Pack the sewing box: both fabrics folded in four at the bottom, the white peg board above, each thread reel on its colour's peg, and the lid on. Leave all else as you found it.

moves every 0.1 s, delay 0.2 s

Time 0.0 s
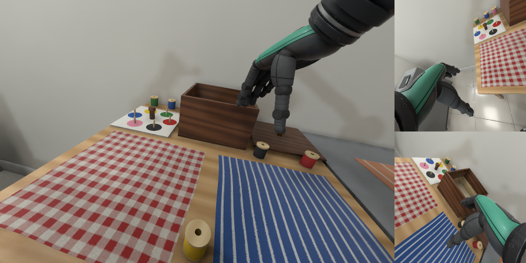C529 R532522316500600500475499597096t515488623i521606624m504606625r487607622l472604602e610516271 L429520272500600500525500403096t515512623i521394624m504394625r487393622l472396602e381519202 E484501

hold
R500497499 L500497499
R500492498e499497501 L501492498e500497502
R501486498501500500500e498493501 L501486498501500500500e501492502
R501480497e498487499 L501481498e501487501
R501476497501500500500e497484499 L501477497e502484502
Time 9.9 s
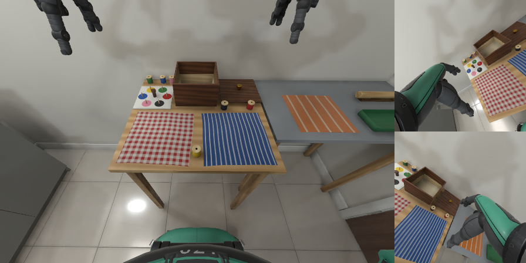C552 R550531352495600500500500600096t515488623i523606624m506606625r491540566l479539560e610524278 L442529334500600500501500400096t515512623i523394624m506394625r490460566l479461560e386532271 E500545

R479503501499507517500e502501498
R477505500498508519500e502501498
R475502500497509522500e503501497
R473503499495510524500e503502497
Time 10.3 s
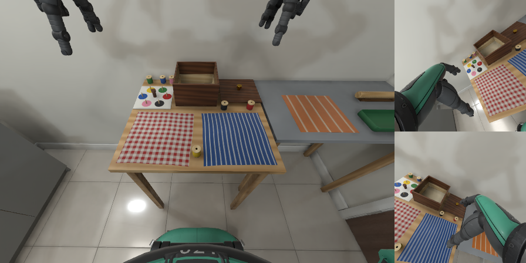C552 R542532352477597501508501600096t515488623i523606624m506606625r491540566l479539560e610524278 L442529334500600500501500400096t515512623i523394624m506394625r490460566l479461560e386532271 E500545

R471502498493511527500e502502498
R469500498491513530500e503502497
R470500497488514532500e503503497
R470497497485515534500e503503497
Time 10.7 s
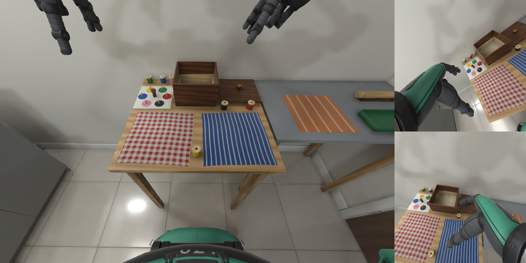C552 R530533352446584500520513597096t515488623i523606624m506606625r491540566l479539560e611525277 L442529334500600500501500400096t515512623i523394624m506394625r490460566l479461560e386532271 E500545

R472495496482516535500e503500496
R474495496479517537500e504501495
R476492496476517538500e505503495
R477491496471517541500e504504496
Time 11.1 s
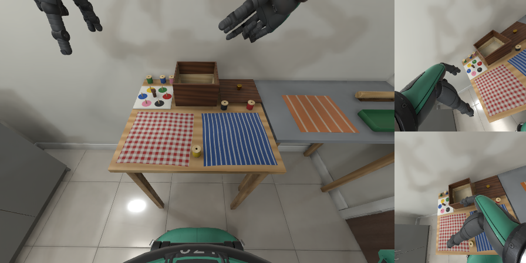C552 R516531351414550501527544586096t515488623i523606624m506606625r491540566l479539560e612526276 L442529334500600500501500400096t515512623i523394624m506394625r490460566l479461560e386532271 E500545

R474483494465514547500e502503498
R473473494462510550500e500501500
R477468496462507549500e498502503
R485465503462507548500e496502505
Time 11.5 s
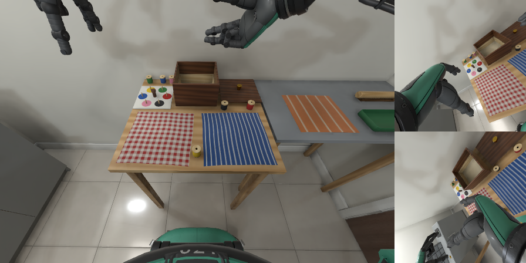C552 R505524349401496514504584555096t515488623i523606624m506606625r491540566l479539560e613526274 L442529334500600500501500400096t515512623i523394624m506394625r490460566l479461560e386531271 E500545

R494470511460509546500e496502505
R502477520458511545500e496502505
R506485526456512544500e494501507
R506493531453513545500
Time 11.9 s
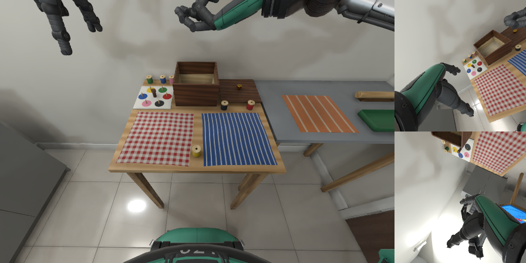C552 R500509352425449541447584508096t515488623i523606624m506606625r491540566l479539560e612526276 L442529334500600500501500400096t515512623i523394624m506394625r490460566l479461560e386532271 E500545

R501503534448514546500
R495515534444514547500
R492527529443516546500e477497521
R491539521444518544500e476497520
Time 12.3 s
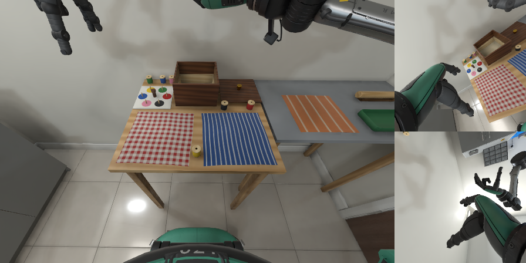C552 R503506366470459586406529481096t515488623i523606624m506606625r491540566l479539560e608526280 L442529334500600500501500400096t515512623i523394624m506394625r490460566l479461560e386532271 E500545

R491546512446520540500e476495518
R490552503449521536500e475495517
R488554493452523531500e475496516
R486552485455524527500e475497515
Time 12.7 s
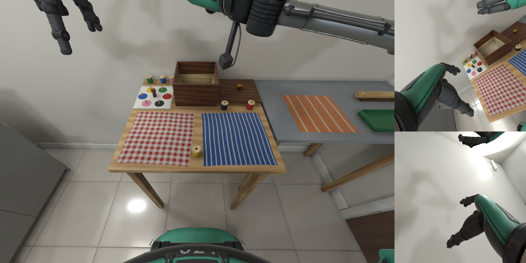C552 R501524376499528596409460510096t515488623i523606624m506606625r491540566l479539560e599525288 L442529334500600500501500400096t515512623i523394624m506394625r490460566l479461560e386532271 E500545

R484545479460524523500e474497514
R484538475466524519500e474494512
R486533473471524514500e474495511
R488529472474523511500e477495509
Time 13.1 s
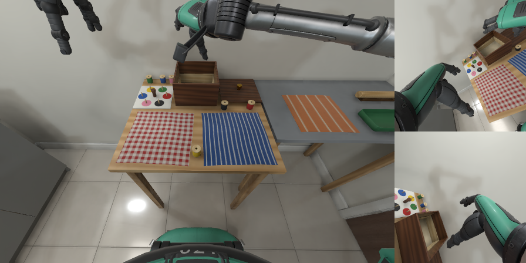C552 R496547370502580559441453566096t515488623i523606624m506606625r491540566l479539560e589524294 L442529333500600500501500400096t515512623i523394624m506394625r490460566l479461560e386531271 E500545

R490524473478522508500e478497508
R493520474481520505500e481496506
R494516476484517503500e482496505
R496513479487515502500e485497504
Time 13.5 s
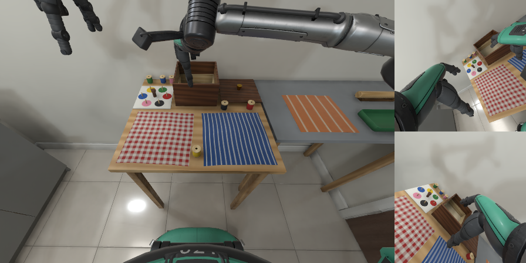C552 R491560357500597525475476594096t515488623i523606624m506606625r491540566l479539560e580522298 L442529334500600500501500400096t515512623i523394624m506394625r490460566l479461560e386532271 E500545

R498510482490513501500e488498503
R499508485492510500500e490497502
R499505489495507500500e494498501
R499503493497504500500
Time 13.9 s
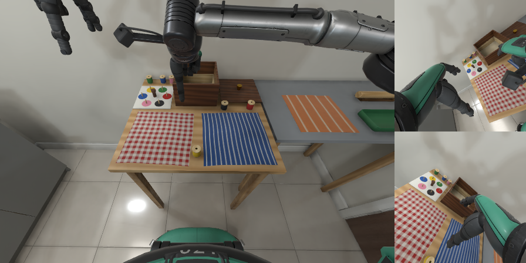C552 R489567347500600505497495600096t515488623i523606624m506606625r491540566l479539560e574521299 L442529334500600500501500400096t515512623i523394624m506394625r490460566l479461560e386532271 E500545

hold
hold
hold
R500507500t500504501i500493501m500496500 L498513502t500496501i500507501m500504500
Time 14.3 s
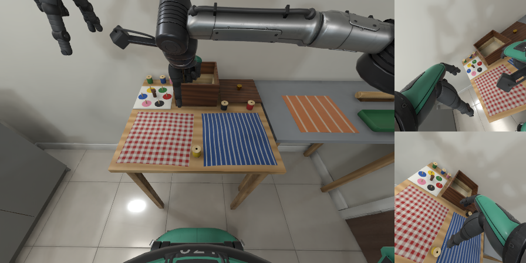C552 R488568344500600500505500600096t515488623i523606624m506606625r491540566l479539560e572521300 L442529334500600500501500400096t515512623i523394624m506394625r490460566l479461560e386532271 E500545

R500515500t500510501i500487501m500490500 L496528504500501500500t500490501i500513501m500510500
R500523499t500511501i500486501m500488500 L495541507t500489501i501514500m500512500
R500526500t500513500i501489500m500488500 L494547508500501500500t500487500i501511500m500512500
R500530500t500512500i501489500m500488500 L494551508500501500500t500488500i500512500m500512500
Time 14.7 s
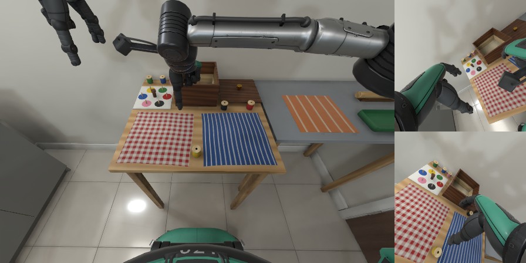C552 R488573344500600500504500600087t515495624i523595626m506599625r491540566l479539560e572523300 L441536335500600500500500400087t515505624i523405625m506401625r490460566l479461560e384534269 E500545

R500531499t500512500i500489500m500488500e497513502 L493552508500501500500t500488500i500513500m500512500
R500532499t500513500i500489500m500488500e499511501 L493551508500501500500t500487500i500511500m500512500
R500532499500500500500t500510500i500495500m500490500 L494551508t500490500i500505500m500510500
R500533499t500503500i500496500m500495500 L494551509501501500500t500497500i500502500m500505500
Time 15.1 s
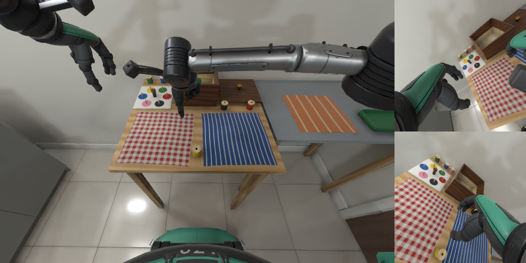C552 R488585344500600500504500600057t515510624i524580626m506583625r491540566l479539560e572528300 L438557338500600500499500400056t515490624i524421625m506417625r490460566l479461560e380540261 E500545

R500533499t500502500m500497500 L494552509500502500500t500498500i500501500m500503500
R501533500t500502500i500497500 L493551509t500498500i500503500r500500499
R500532500t500510499i499494499m500495499r500500497l500500498e495513501 L493551508t500490499i499506500m500505499r500500498l500500498
R500532500t500501500i500499500m500499500r499500500l500499500 L493552508501501500500t500498500i500501500m500501500r500499500l501500500e499508495
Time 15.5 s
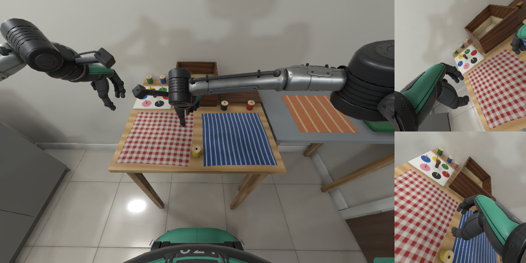C551 R488599344500600500504500600043t515517624i524575626m506576625r491540566l479539560e571534301 L436579342500600499497499400043t515483624i524425625m506424625r490460566l479461560e379545256 E500545

R500531499i500502500 L494552508t500501500i500498500r500500501
R501528499500500500500r500500501l500500501 L495551506501501500500r500500501l500500501
R501526499 L498551503t500502500i500498500
R500520500 L499545501
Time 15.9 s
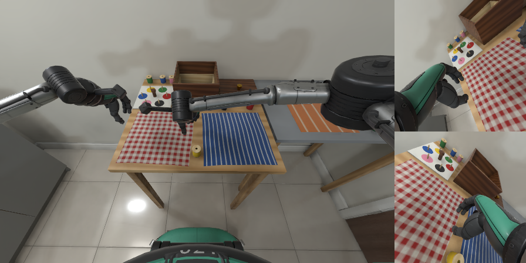C552 R489612344500600500504500600039t515520624i524574625m506574625r490540566l479538560e569540301 L433600346500600499496499400038t515480624i524427625m506426625r490460566l479461559e379548255 E500545

R500515500 L500538500
R500512499 L500529500
R500511499 L500521500
R500507500 L500511500
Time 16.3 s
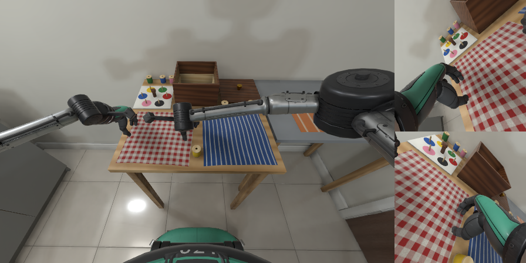C552 R489620344500600500505500600041t515519624i524575625m506574625r490540566l479539560e568545301 L433618346500600500495500400040t515481624i524425625m506426625r490460566l478461560e380554255 E500545

hold
hold
R500502500m501501500 L500503499m501499500
R500504500 L500505500
hold
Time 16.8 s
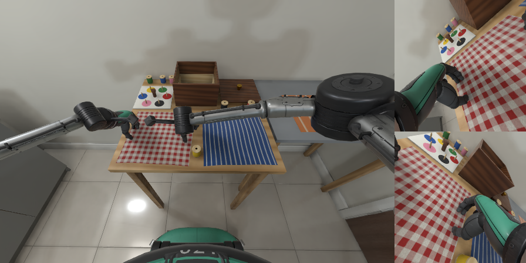C552 R489622344500600500505500600041t515519624i524574625m506574625r490540566l479539560e567547300 L432622347500600500495500400040t515481624i524425625m506426625r490460566l478461560e381557255 E500545

R500504500
Re498498501 Lm500498500
hold
Ri500501500m500501501 Lm500498501
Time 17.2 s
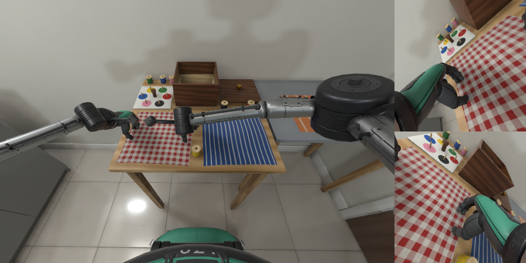C551 R488622344500600500505500600041t515519624i524574625m507574625r490540566l479539560e567547301 L432622347500600501495501400040t515481624i523426625m507426625r490460566l478461560e381557256 E500545

Rt500503500i500498500m500498500 L500505499t500498500i500502500m500501501
R500505499t500505500i500496500m500496500 Lt500495500i500504500m500504500
R500506498i500496500m500495500 L500506498i500504500m500505500
R500506497t500505500i500495500m500496500 L499506497i500504500m500505500
R501506498t501505500i500496500m500496500 L499506497t501496500i500504500m500504500
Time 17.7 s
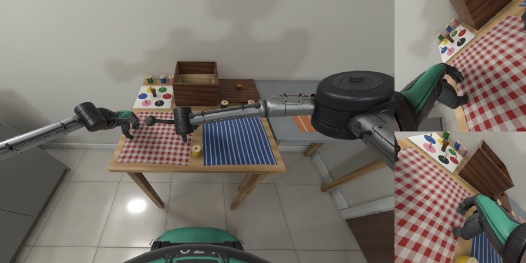C551 R488622344500600501505499600038t515519624i523573625m507573625r490540566l479539560e567546301 L432622347500600501495501400039t515481624i523427625m507426625r490460566l478461560e381557256 E500545

R501506498i500496500m500496500 L499506497t501496500i500504500m500504500
R501506498t501505500i500495500m500496500 Li500504500m500504500
R500506498t500505500m500496500 L499506497t500496500i500504500m500504500
R500506498t500505500i500495500m500496500 Lt500496500i500504500m500504500
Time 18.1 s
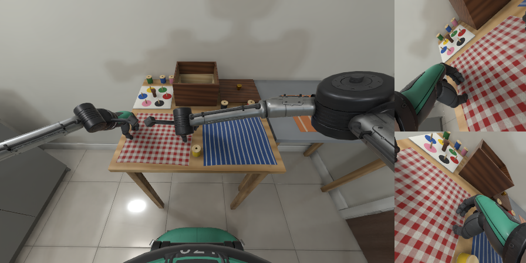C551 R488622343500600500504500600030t515523624i524568625m507567625r490540566l479539560e567546301 L432622346500600501495501400030t515477624i524431625m507432625r490460566l478461560e381556255 E500545

R500506497t500506500i500495500m500496500 L499506497t500496500i500504500m500504500
Rt501506500i500495500m500496500 L499506497t500496500i500504500m500504500
R501506498t501506500i500495500m500496500 L499506497t500496500i500504500m500504500
R501507498t501506500i500495500m500495500 L499506497t500496500i500504500m500504500
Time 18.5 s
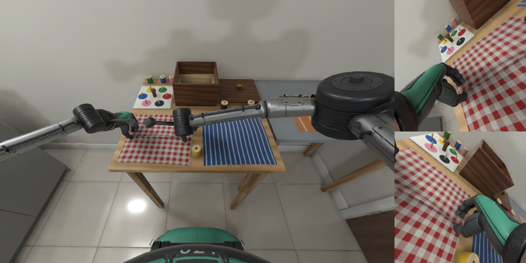C551 R488622342500600500504500600020t514527625i524562625m507562625r490540566l479539560e567546301 L432622345500600501495501400022t515473624i524436625m507437625r490460566l478461560e380556255 E500545

R501507498t501506500i500495500m500495500 L499506497499500500500t500496500i500505500m500504500
R501507498t501507499i500495500m500495500 Lt500496500i500504500m500505500
Rt501507499i500494500m500495500 L499506498t500496500i500505500m500505500
R501507499t501507499i500494499m500495500 L499506498t500495500i500505500m500505500
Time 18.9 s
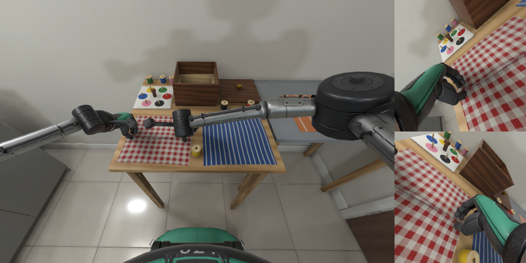C551 R488622341500600500504500600010t514532625i524556626m507556625r490540566l479539560e567546301 L432622344500600501495501400012t515469624i524441625m507442625r490460566l478461560e380556254 E500545

R501507498t500505500i500494499m500495500 L499506498t500495500i500505500m500505500
Rt500505500i500495499m500495500 Lt500494500i500505500m500505500
R501507498t500504499i499498499m499497499 L499507499t500494500i500505500m500505500
Rt501510497i498495498m499494498r500500498l500500498 Lt500493500i500505499
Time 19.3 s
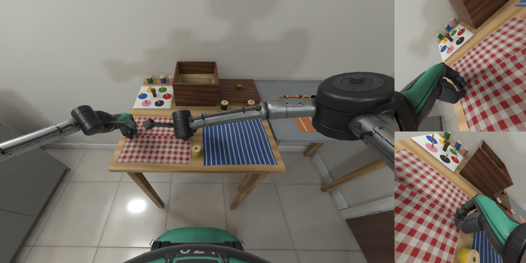C551 R488622341500600501504499600000t515537625i524551626m507552626r490540566l479539560e567546301 L432622344500600501495501400003t515466625i524447625m507448625r490460566l478461560e380555253 E500545

Rt501515495i497493497m499492496r500500497l501500497 Lt500496499i500502499m499502499
R501505498r500500497 L499505499t501490497i499504499m499505498r500500499
R500494496r500500497l501501497 L500494497t501485495i498506498m499507497r500500497l501500497
R499480495r500500497 L500481495t501483495i498507498m499508497
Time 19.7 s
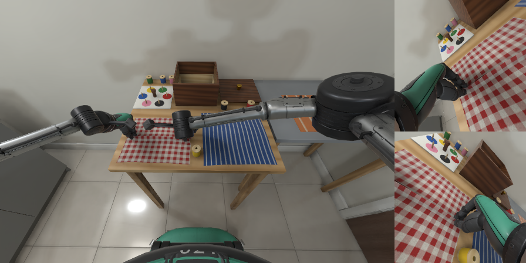C551 R488622341500600501504499600000t515537625i523548625m507551626r490540564l479539558e567546301 L432622344500600501495501400000t515464626i524451625m507451626r490460566l478461560e380555253 E500545

R498470495i499495498r500500497l500500498e503484501 L501470496t501484495r500500497
R499471495r500500497l500500498e502483501 L501470495m499507496r500500497l501500498
R500482496l500500498 L501481496r500500497l501500498
Rr500501497l500501498 Lr500500497l500500498
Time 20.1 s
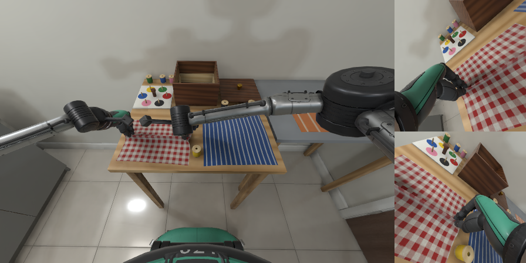C552 R488616338500600500504500600000t514537625i523547624m507550625r490540561l479540555e569543300 L433616341500600500495500400000t515463625i524453625m506452626r490460563l479461557e379552251 E500545

Rl500501498 Lr500500497l500500498
Ll500500498
Rr499501499l500501499 Lr500499498l500499498
hold
